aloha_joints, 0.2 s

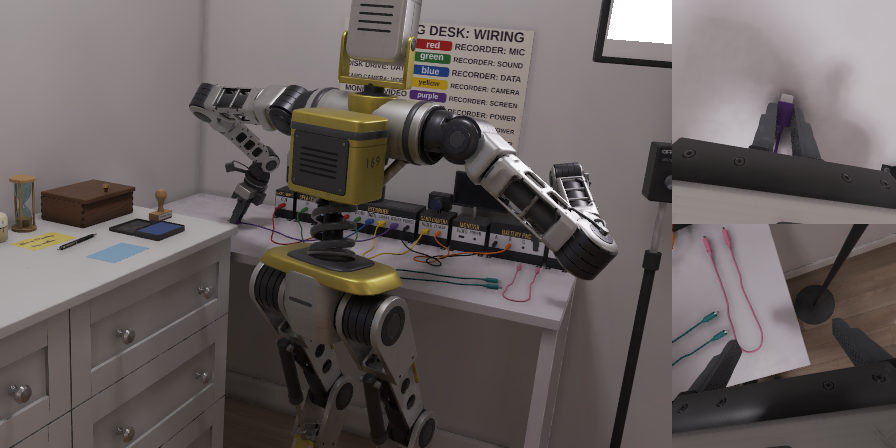R joints -8 59 6 132 52 -81 23, 385 -321 882, 46 8 -88, 17 -99 0, 110. L joints 37 88 -73 89 62 -65 121, 283 618 766, -11 41 -90, 96 27 0, 18. Torso joints 390. Base. Camera -1225 -873 1346, 77 58 -26, 61 -79 8
[0.645, 1.534, -1.270, 1.558, 1.076, -1.129, 2.113, 0.16, -0.148, 1.024, 0.098, 2.300, 0.916, -1.418, 0.403, 1.00, 0.390, 0.000, 0.000, 0.000]

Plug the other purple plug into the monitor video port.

[0.678, 1.596, -1.226, 1.674, 1.083, -1.204, 2.086, 0.00, -0.145, 1.024, 0.095, 2.299, 0.916, -1.419, 0.403, 1.00, 0.391, 0.000, 0.000, 0.000]
